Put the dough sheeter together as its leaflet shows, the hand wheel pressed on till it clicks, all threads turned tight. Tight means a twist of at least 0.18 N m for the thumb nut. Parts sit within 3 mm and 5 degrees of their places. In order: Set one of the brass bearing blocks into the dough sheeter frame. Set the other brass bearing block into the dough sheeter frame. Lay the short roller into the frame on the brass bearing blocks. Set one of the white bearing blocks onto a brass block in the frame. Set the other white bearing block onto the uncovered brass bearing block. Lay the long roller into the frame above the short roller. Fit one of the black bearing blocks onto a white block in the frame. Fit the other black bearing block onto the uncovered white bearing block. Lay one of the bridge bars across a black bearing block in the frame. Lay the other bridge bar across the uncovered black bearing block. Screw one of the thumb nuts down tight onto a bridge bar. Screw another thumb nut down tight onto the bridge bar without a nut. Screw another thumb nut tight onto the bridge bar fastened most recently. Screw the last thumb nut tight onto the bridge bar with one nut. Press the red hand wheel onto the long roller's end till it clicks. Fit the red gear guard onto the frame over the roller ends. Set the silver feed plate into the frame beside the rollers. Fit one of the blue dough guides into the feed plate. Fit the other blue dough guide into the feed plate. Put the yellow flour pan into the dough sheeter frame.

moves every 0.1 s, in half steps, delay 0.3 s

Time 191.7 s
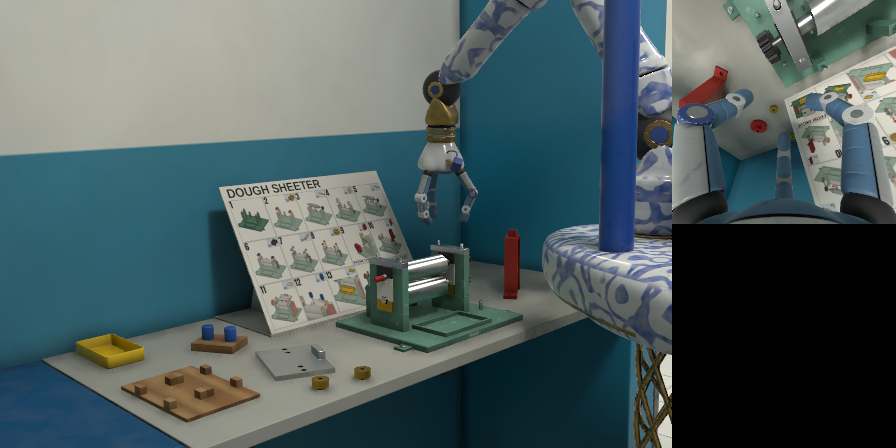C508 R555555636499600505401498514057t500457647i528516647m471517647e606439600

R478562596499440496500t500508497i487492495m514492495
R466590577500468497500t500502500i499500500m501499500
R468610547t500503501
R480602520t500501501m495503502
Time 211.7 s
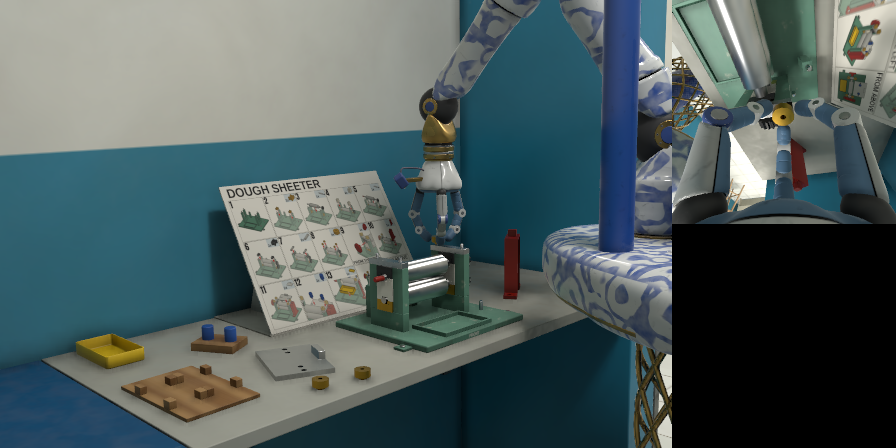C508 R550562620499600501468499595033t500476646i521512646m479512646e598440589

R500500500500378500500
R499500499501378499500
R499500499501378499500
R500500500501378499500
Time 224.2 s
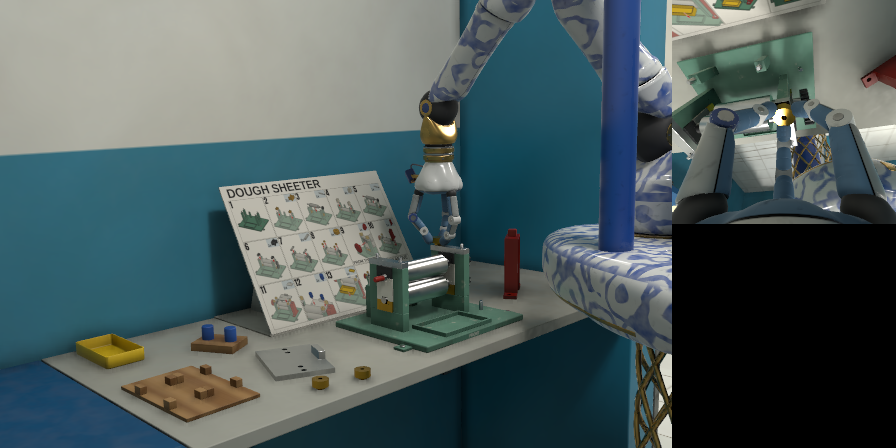C508 R550562619500600500598500480019t500482645i515509646m486508645e589445573

hold
R501500501500498500500t500507496i489493494m510495495
R501500501500488500500t500500499i499500500m501500500
R501498501500448500500t500499500i501500500m499501500
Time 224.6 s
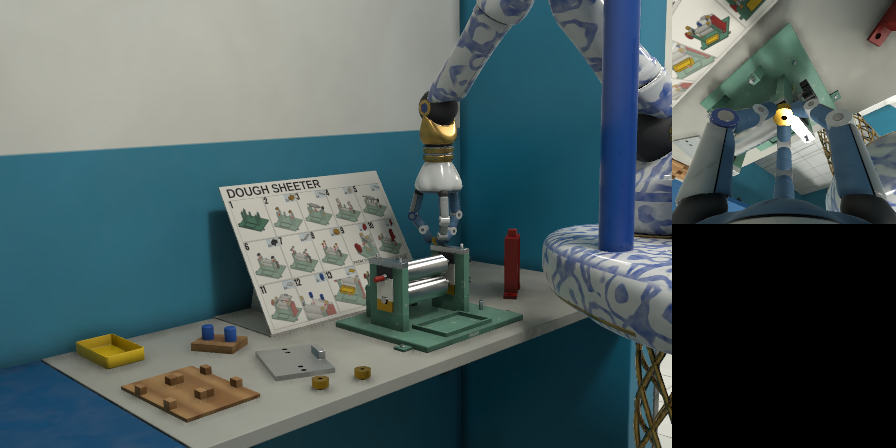C508 R549562619500600500591501459019t500482646i516509646m486508645e588445572

R501500501501404499500t500499500i502501500m499501500
R501500501501382499500t500498500i502500500m499502500
R501500501500380500500t500497500i503501500m499502500
R501498501500380500500t500497500i503501500
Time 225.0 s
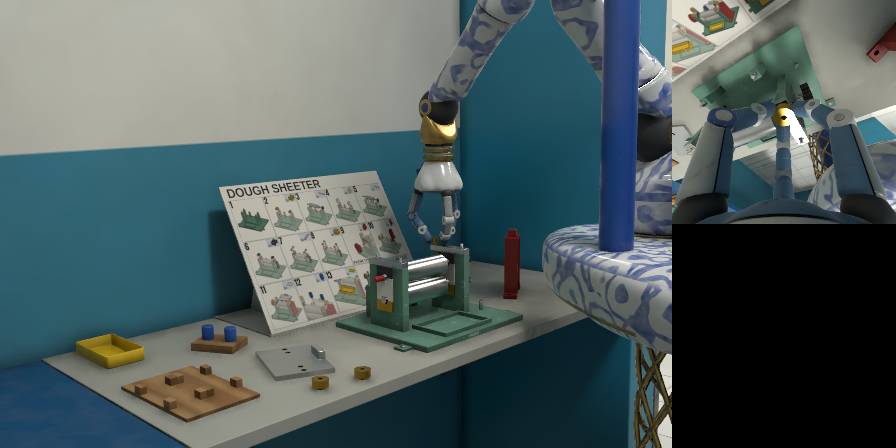C508 R550562619500600501600500493023t500480646i517510646m483509646e590444575

R501498501500378500500
R501500501501376499500i502501500m497501500
R499500501501378499500t500499500i502501500m497502500
R499498501500378500500i501501500
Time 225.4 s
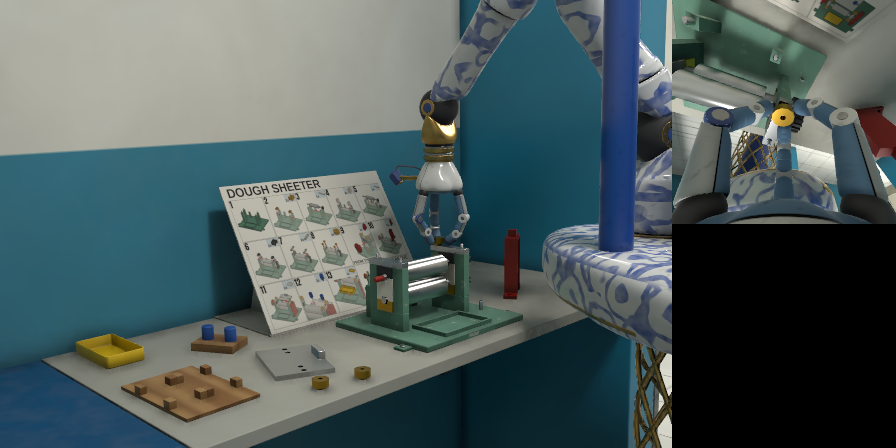C508 R550562619500600500570500572028t500477646i520511646m482510646e594442582

R499498501500378500500i501501500m498501500e511498523
R500500503500380500500t500499500
R500500500501378499500t500499501
R500500500501378499500
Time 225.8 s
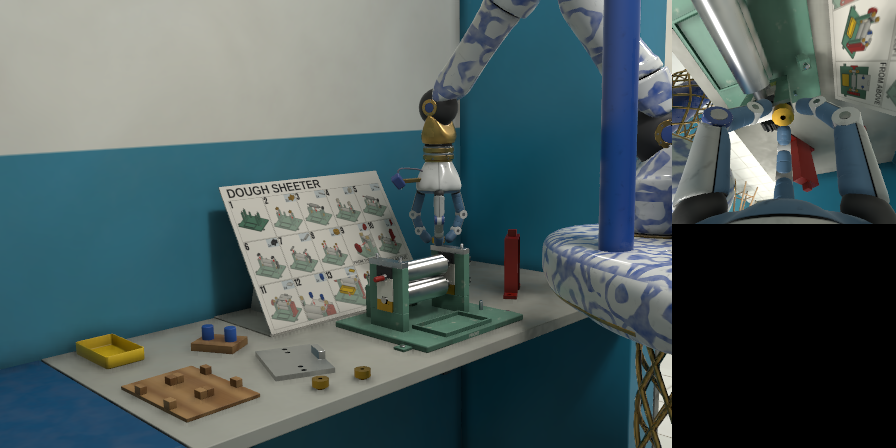C508 R550562619500600500490499599032t500476646i521512646m479512646e597441587

R500500500501378499500
R499500501500380500500
R499498499500378500500
R500498500501378499500
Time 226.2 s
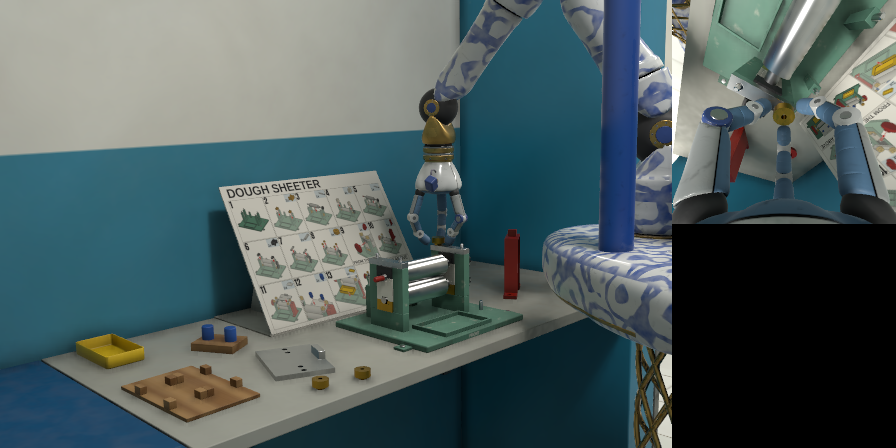C508 R550562619500600501417499556034t500475647i522512646m479512646e599440592

R500500500501378499500
R499500499501378499500
R500500497500378500500
R501500499500380500500e509502520
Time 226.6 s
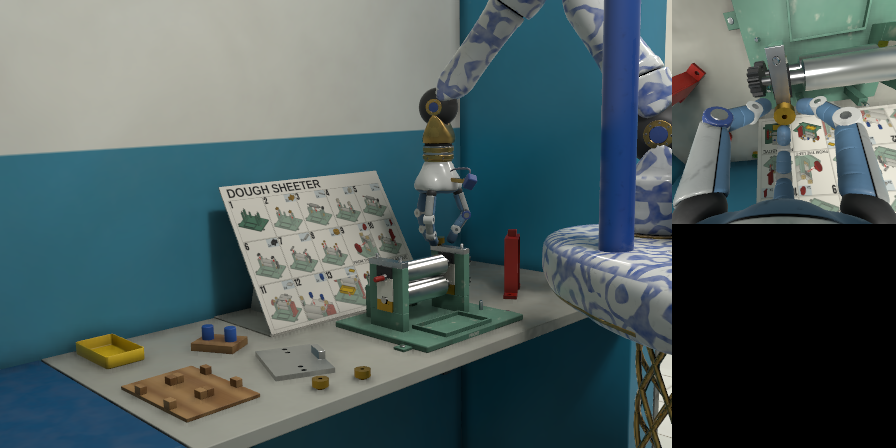C508 R549562619500600501404500472034t500475647i522512646m479512646e602440598

R501500499501378499500
R500500497501380499500
R501498499501380499500
R501498499500378500500
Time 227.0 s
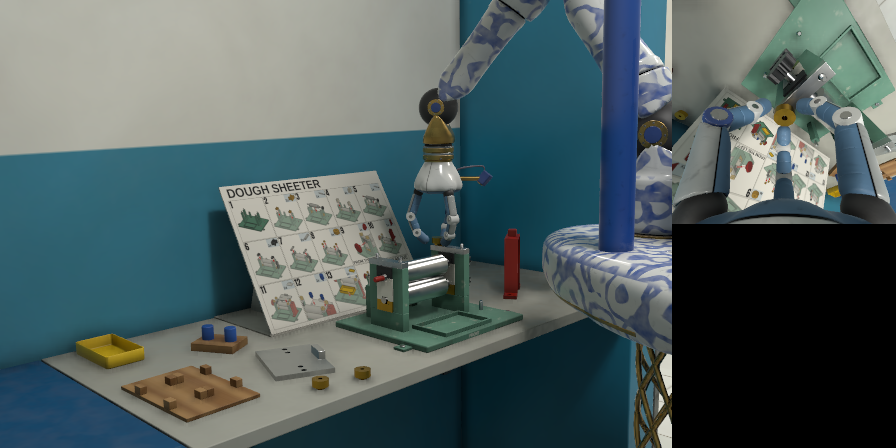C508 R549562619500600501470500405034t500475647i522512646m479512646e604441603

R501500499500378500500
R500500500500378500500
R500500500500388500500
R500500500500428500500
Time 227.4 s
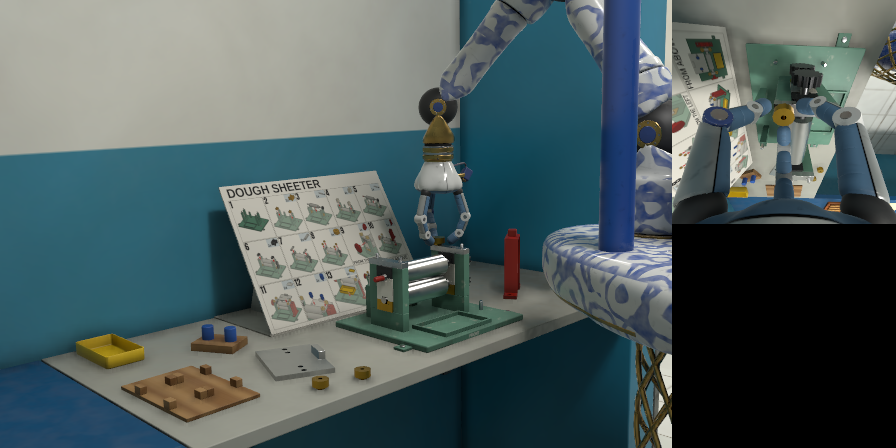C508 R550562619500600500554500416034t500475647i522512646m479512646e606442609

R501500499501470501500
hold
hold
hold
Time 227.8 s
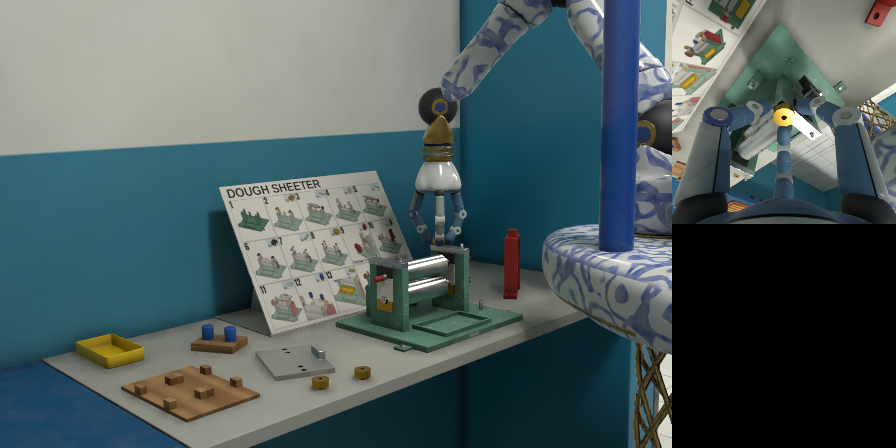C508 R550562619500600500584500446034t500475647i522512646m479512646e608443613

hold
R500500500
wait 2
R500500500500502500500t500505500i496498500m503498500
R500500500500504500500
R500500500500506500500t500505500i496498500m503498501
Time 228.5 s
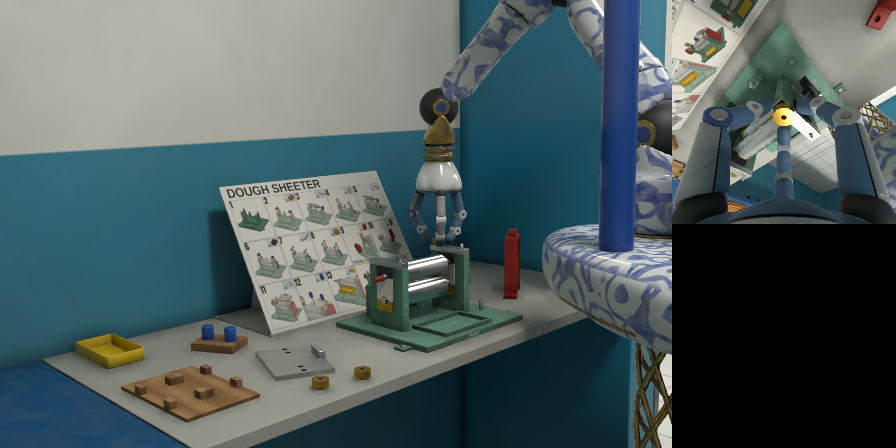C508 R550562619499600501584501446034t500475647i522512646m479512646e608443613

R500500500500514500500t500505500i496498500m504498500
R500500500500550500500i496498500m504498500
R499500499499588499500t500501500i499500500m501500500
R499500499497610500500t500510495i487493493m512493494
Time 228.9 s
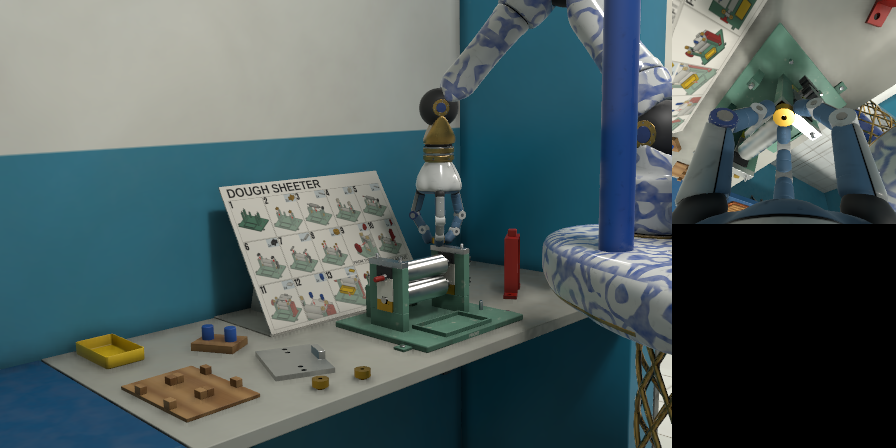C508 R550562619499600501581501442025t500480647i518510647m482510647e608443613

R500500500499616501500t500521488i475486483m524486484
R501500501500616500500t500526485i469483477m528484479
R501500499500616500500t500523486i467488478m526485480e484494465
R501498499500616500500t500525485i463491476m528483479
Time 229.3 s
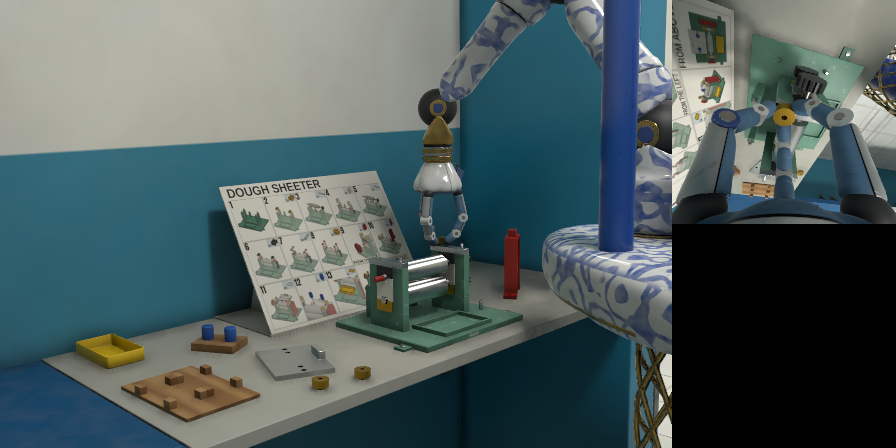C508 R549563619499600500513500401019t500483646i519505646m486508645e606442608

R501496496499616501500i464497479m528482478
R500498497499616501500t500523486i464498479m528481478
R500498497499616501500i464499479
R497498497500614500500t500522487i463500479m527482479
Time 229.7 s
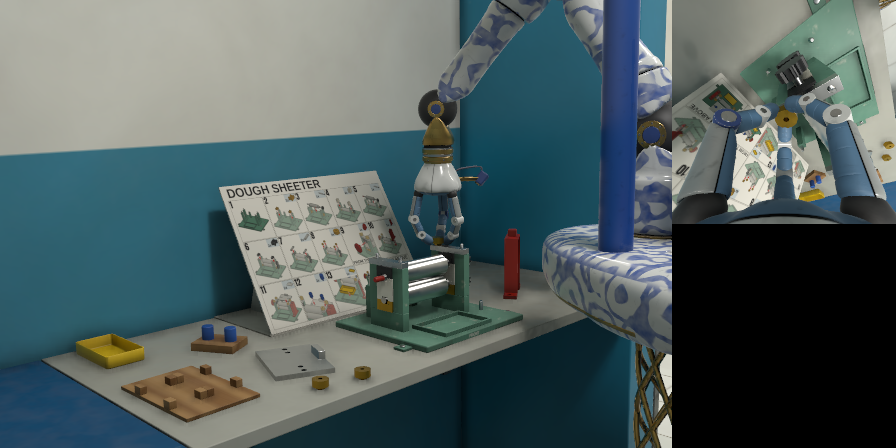C508 R550563620500600500436500424017t500485645i518500644m486509645e603441602

R496498499500616500500t500521488
R494498500499616501500t500520489i464499480
R494498503499612501500t500519489i466498480m530488480
R496498504499592501500
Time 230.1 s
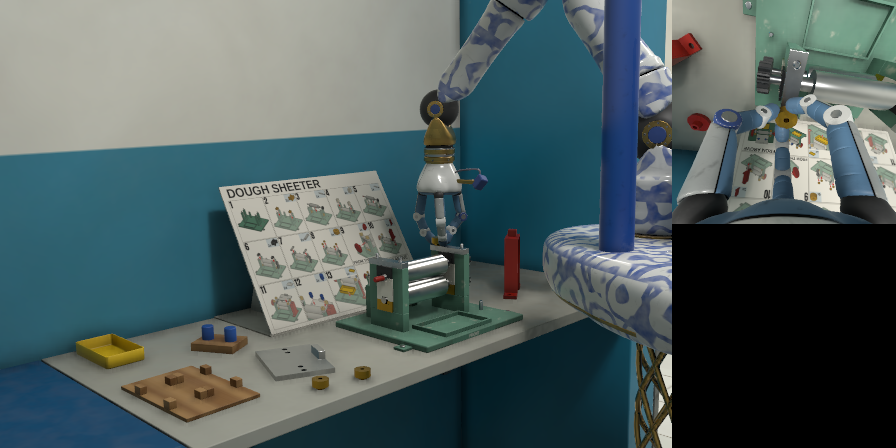C508 R550563619500600501401500485016t500486645i517503645m483504645e601441597

R493498501500570500500t500518490i465497480
R497500497500482500500m525492483
Rt501517491i460496479m522494485
R496500499t501516491m523497486
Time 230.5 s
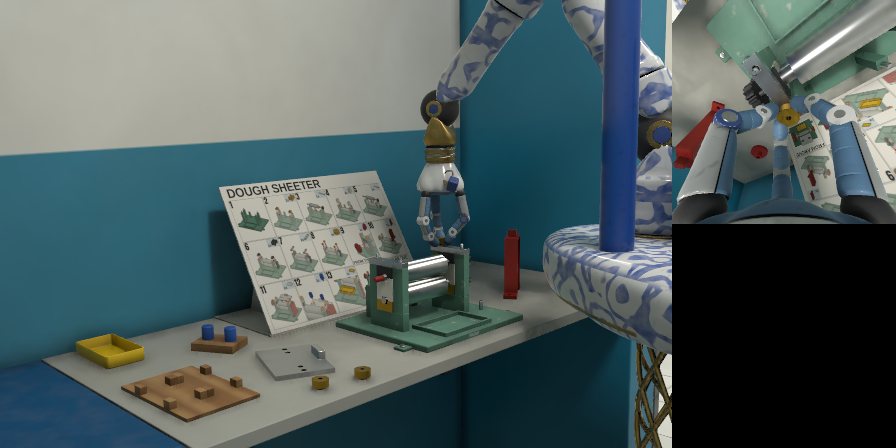C508 R551563620501600500413500549016t500486645i523505646m489501643e599441594

Ri468485480m525503487
Ri472481480m527506487
R499500501500500500500t501513493i474480482m526508489
Ri475479482m526510489
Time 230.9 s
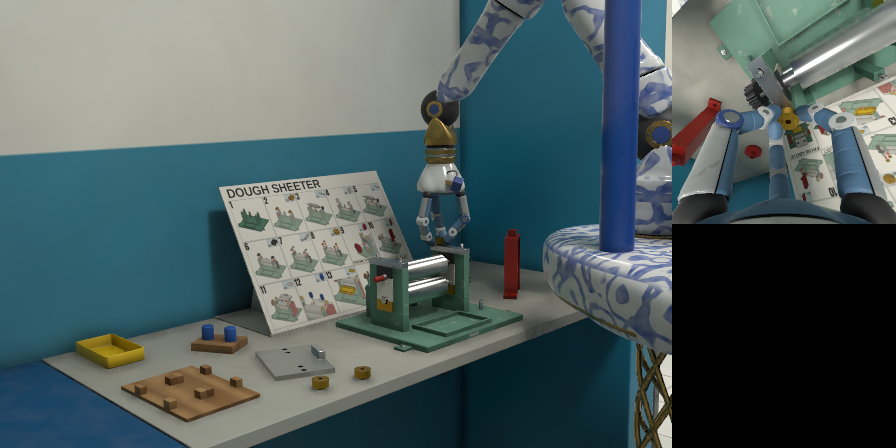C508 R551563619500600500405501532015t500488644i513516646m487495642e600440595

Rt500512493i475478481m527511488
Ri475477481m527512488
R500500500500500500500i475476480m528513488
hold
Ri475475480m527513488
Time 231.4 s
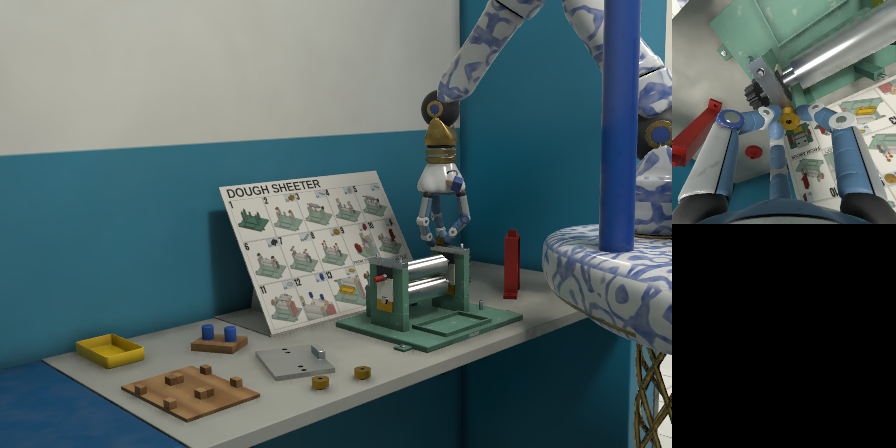C508 R551563619500600499405500532014t500489644i514516646m487496642e600440595

hold
Rt500510495i478478483m523507490
R497500503t500504498i490490495m511504497
R494500506501498499500t500499500i500501500m500499500
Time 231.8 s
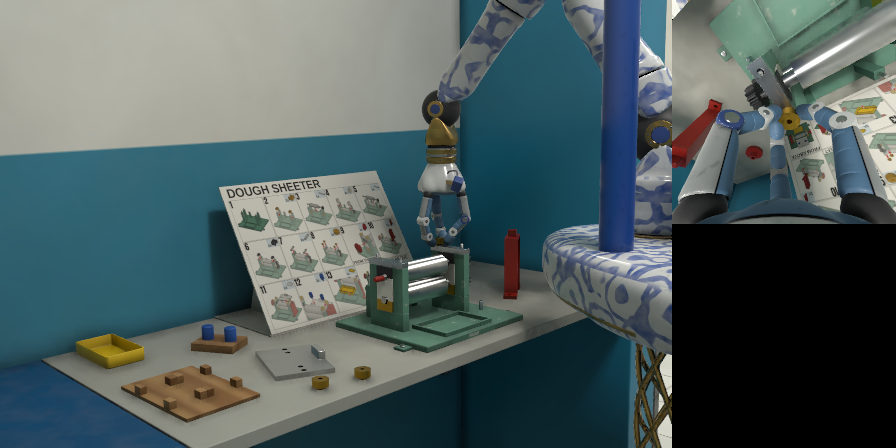C508 R551563619500600499406500533014t500489644i515515646m487497643e600440595

Ri500501500m499501500
R496500504t500499499i501502500m499502500
Rt500499499m499504500
Rt500496500i503502500m496506501
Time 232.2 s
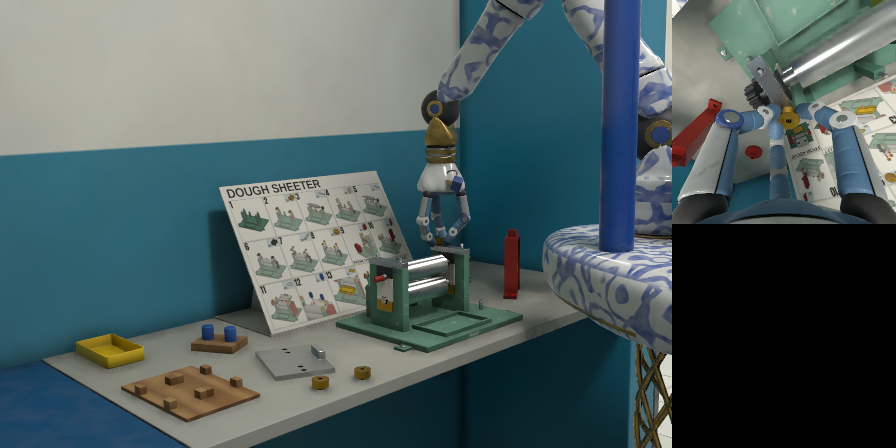C508 R551563619500600499405501532018t500487645i516515647m486495643e600440595

Rt500489501i508501500m490513503
Rt500487502i507499500m488515504
Rt500492501i504497500m493514503
Rt500497501m499507502
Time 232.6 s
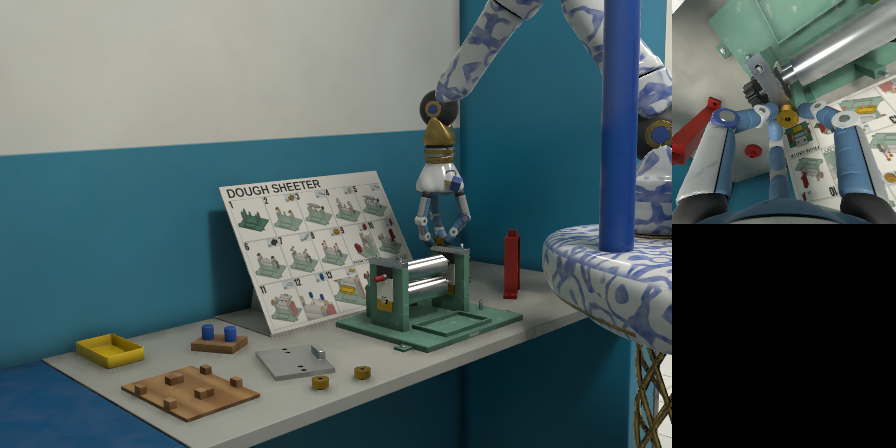C508 R550563619501600500405501532026t500481645i520517647m482501643e600441595

Ri499498500
hold
Ri500499500m501500500
hold
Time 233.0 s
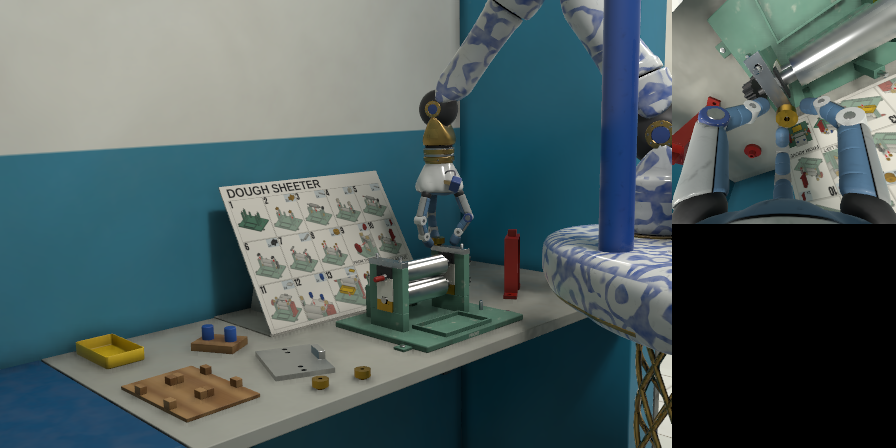C508 R550563619501600500405501532039t500473646i524515647m476513647e600441595

hold
R499498501501498501500
R499498501501496501500
R497498500500494500500
R496498501499494499500
R496498504500494500500
R497498503500488500500
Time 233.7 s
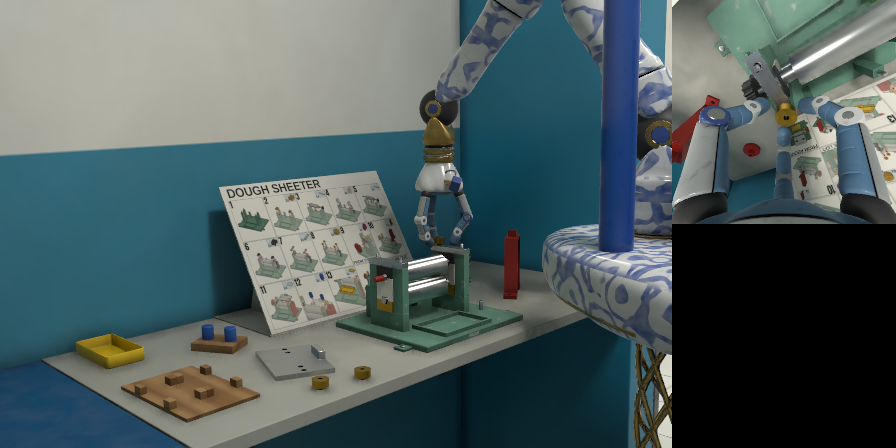C508 R550563620500600500404500530038t500473647i523514647m476513647e600440595

R496498501500452500500
R496498501500414500500
R499498501500394500500
R500498500500388500500
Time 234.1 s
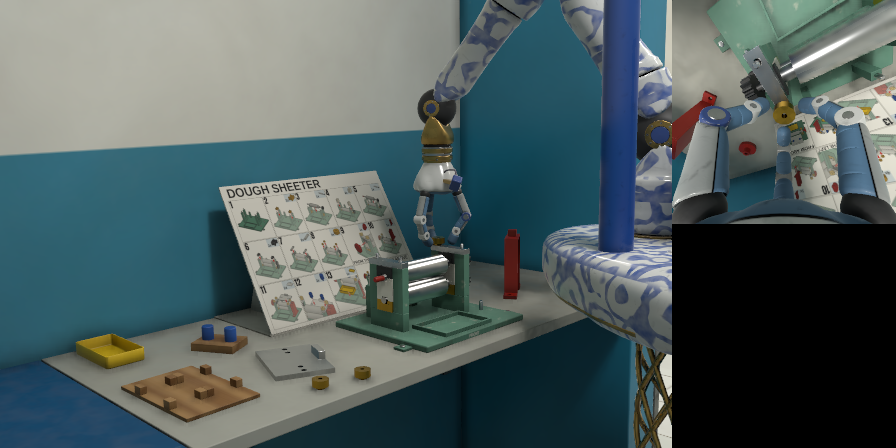C508 R549563620500600500402500521038t500473647i523514647m476513647e600441596

R500500497500388500500
R500500497500396500500
R501500499500434500500
R501500501500474500500
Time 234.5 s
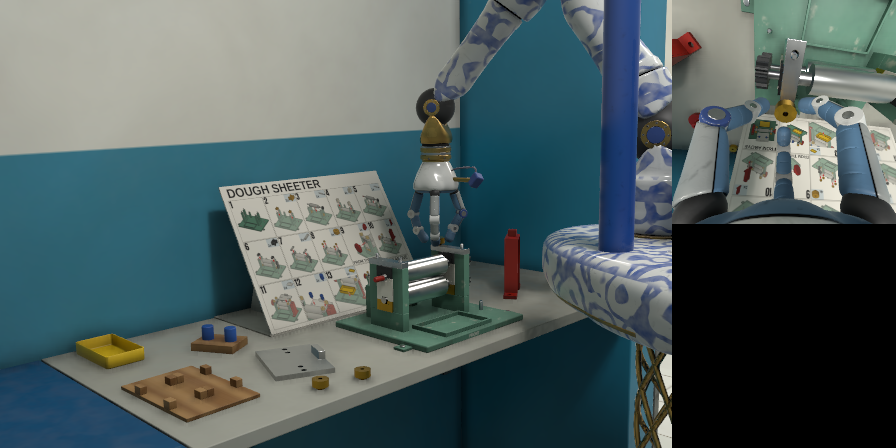C508 R549562620500600500420500440038t500473647i523514647m476513647e602441602

R500500500
hold
hold
hold
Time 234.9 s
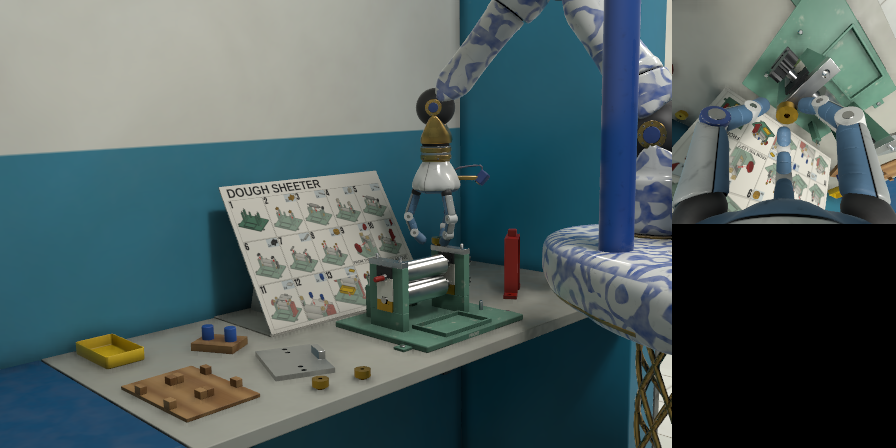C508 R549562620500600500441500419038t500473647i523514647m476513647e603442604

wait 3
R501498496t500502500i498499500m502499500
R504498493t500505499i494497498m506496498
Rt500502500i498499500m502499500
hold
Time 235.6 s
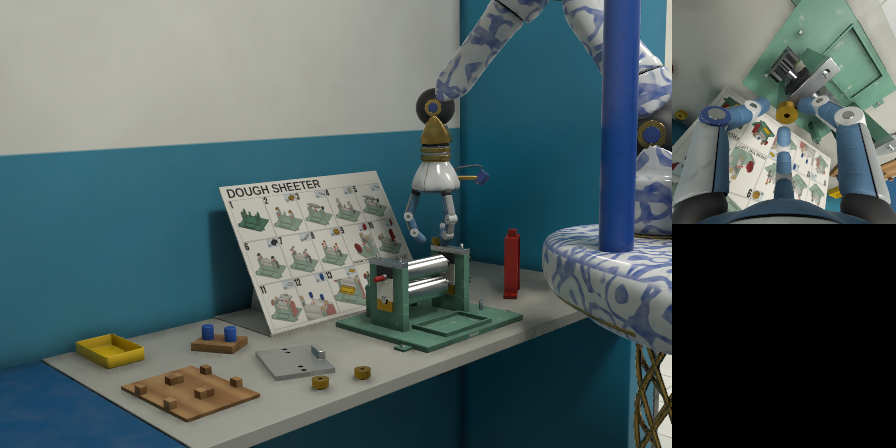C508 R549562620500600500441500419038t500473647i523514647m477513647e603441603

hold
Rt500502500i499499500m502499500
R500500500500502500500t500505500i496498500m505498500
hold
R500500500500504500500t500505500i496498500m504497500
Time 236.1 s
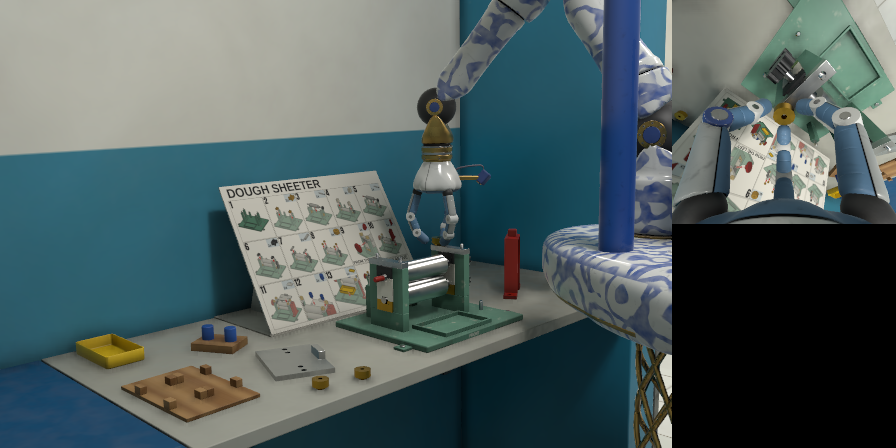C508 R549562619500600500441500419032t500476646i521512646m479512647e603441603

Rt500499500i496497500m504498500
R500498500500504500500t500505498i494496497m506496497
R500500500500512500500t500515492i482489489m518490489
R500500500500522500500t500525486i472484479m527484479
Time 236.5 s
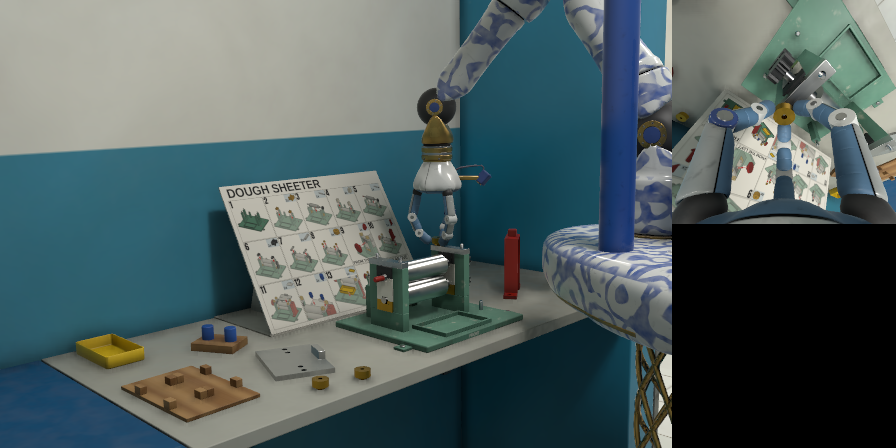C508 R549562619500600500439500421023t500479647i517510647m485509647e603441603

R500498500500528500500i471484480m527484480
R500498500500528500500t500520489i474487483m523485483
R500498500500528500500i474489484
R500496500500528500500
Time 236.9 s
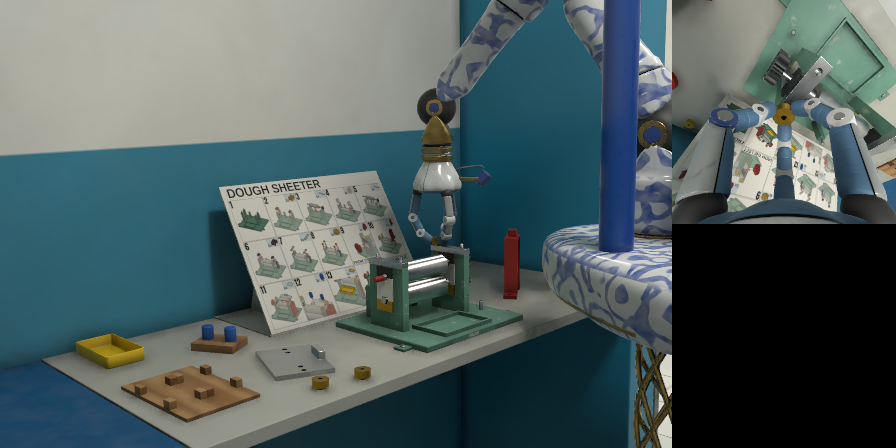C508 R549562619501600500427500431018t500482645i517507645m487509645e603441602

R500496500500528500500
R500498500500528500500t500521489i471489482m524483482
R500498500501528501500t500524486i468487478m527481478
R500496500500528500500t500527484i465486474m529479474
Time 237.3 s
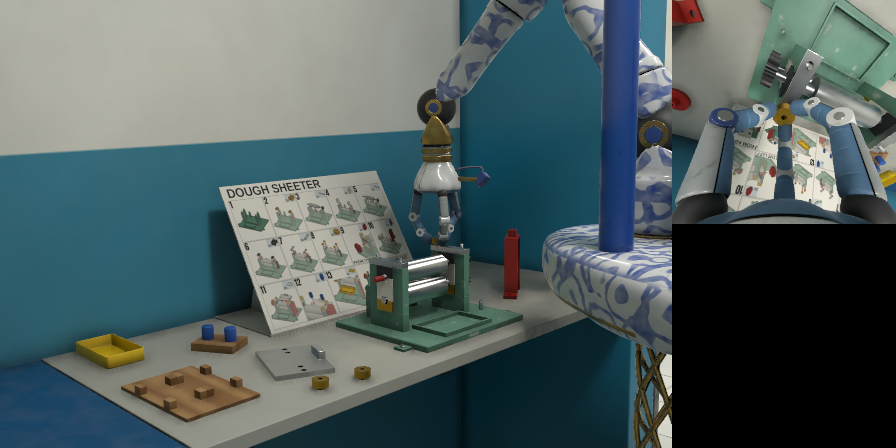C508 R549562619501600500417500445018t500482645i517507645m487509645e602441601

R500496500500528500500t500528483i464485473m531478473
R499498501500528500500i464486472m531478472
R500496500500528500500
R499496501500528500500
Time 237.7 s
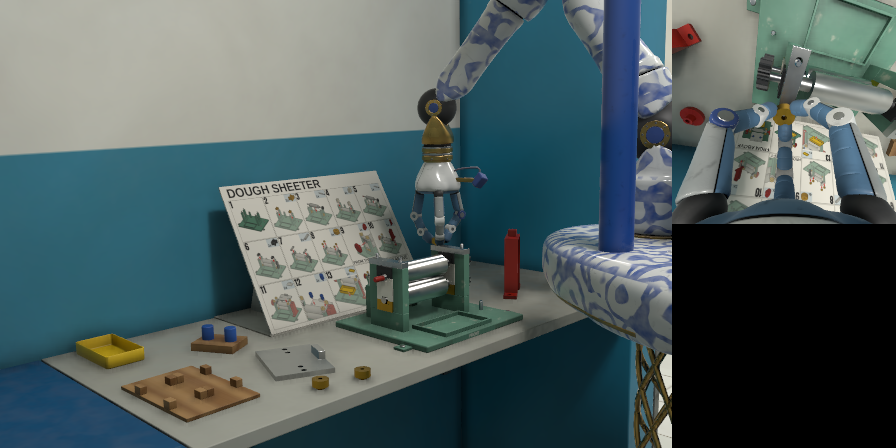C508 R549563619501600500407501463018t500483645i517507645m487509645e602441600

R499498501500528500500
R497496500501528501500i463487472m529476472
R499496501500522500500
R500498500500514500500
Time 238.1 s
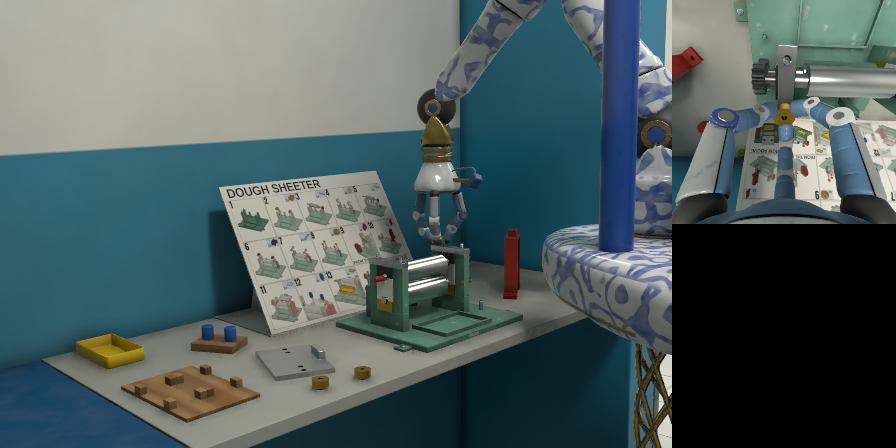C508 R549563619501600500402501482018t500483645i517506645m488510645e601441599

R500498500500510500500
R500496500500510500500i468482474m527475474
R500496500500510500500i470480475
R500498500501510501500
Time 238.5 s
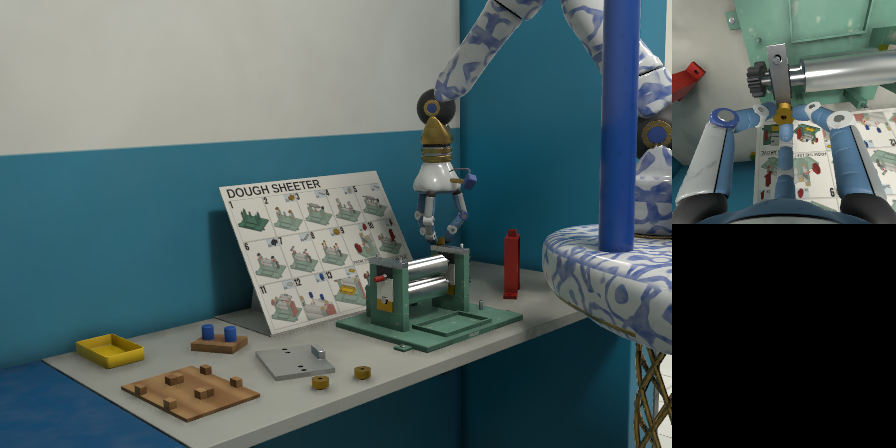C508 R549563619501600500400501493017t500483645i511513644m489510645e601441598

R500498500500510503500
R500496500499510501500i471479475m527474474
R500496500500510500500
R500498500500510500500
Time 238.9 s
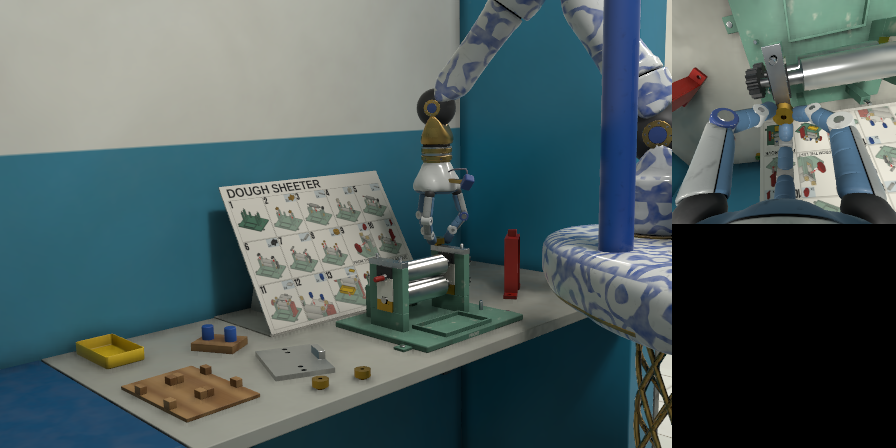C508 R549563619500600500400500500017t500482645i511512644m489510645e601441598

R501498499500510500500
R501498499500510500500
R501498499500510500500t500529482i471479475m526474474
R501498499500512500500
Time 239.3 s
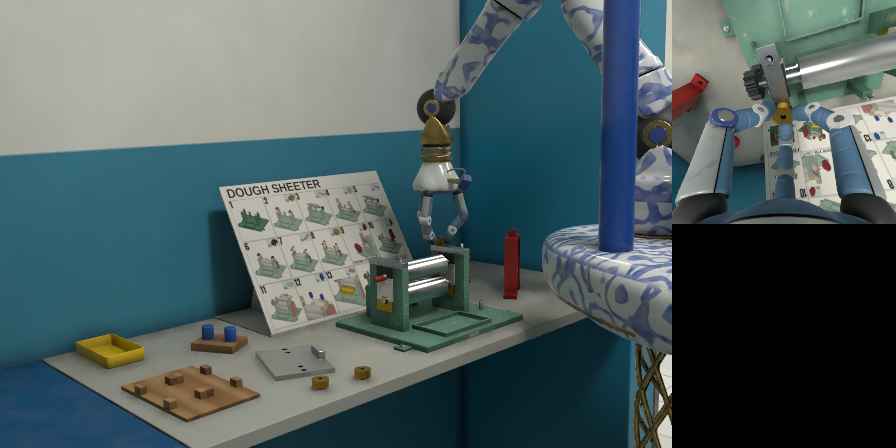C508 R549563619501600500400501506016t500482645i512511644m489509645e600441597

R501498499500512500500
R501498499500510500500i472479476m525474474
R501498499501510501500e499498490
R500500500500498500500
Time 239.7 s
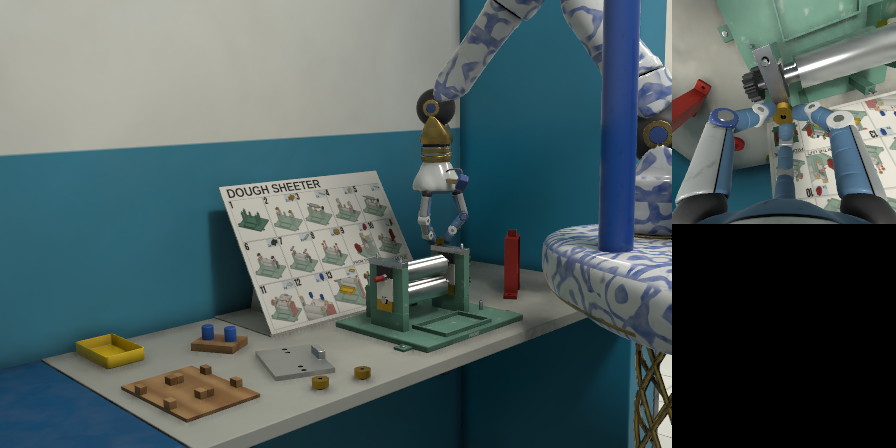C508 R549563619501600500401501514016t500482645i512511644m489509645e600441597

hold
hold
hold
Ri473478477m524474475
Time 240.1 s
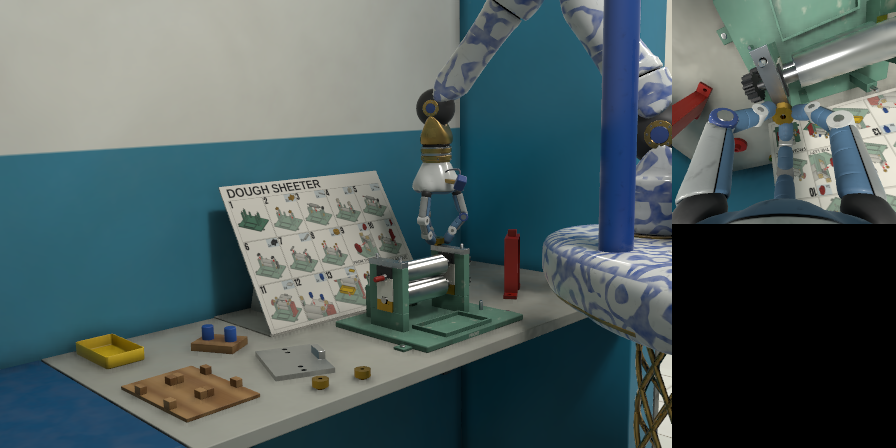C508 R549563619501600500401501513016t500481646i512511644m489509645e600441596

R501498499500504500500
R501498499500514500500
R501500499500524500500
R501500499501528501500
R501498499501530501500
R501498499500530500500t500530481m523473476
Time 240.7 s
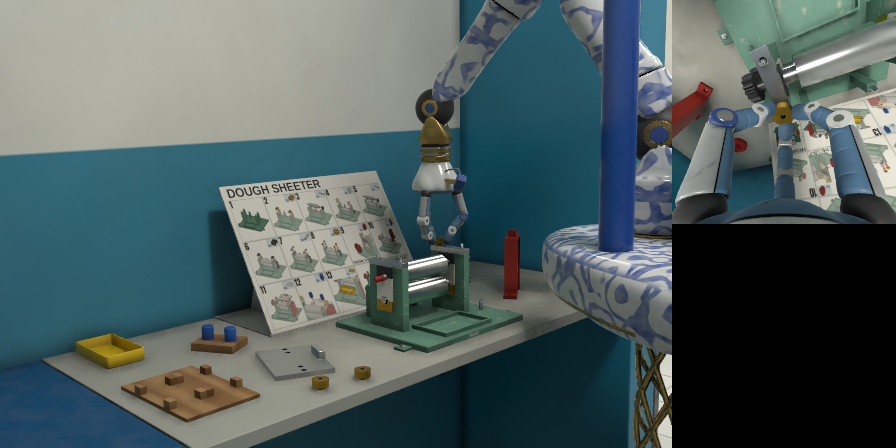C508 R549563620501600500402501521016t500481646i513510644m489509645e599441596

R501500499500528500500
R503500497500522500500
R501498499500498500500i472481478m521473477
hold
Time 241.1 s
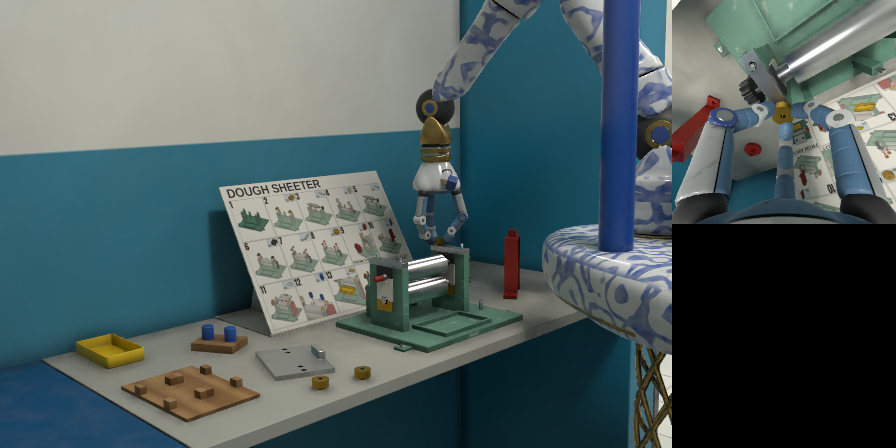C508 R549563620501600500407501537016t500481646i514509645m490509644e599441595

Rm520472477
hold
hold
Rt500525485i477484483m518477481
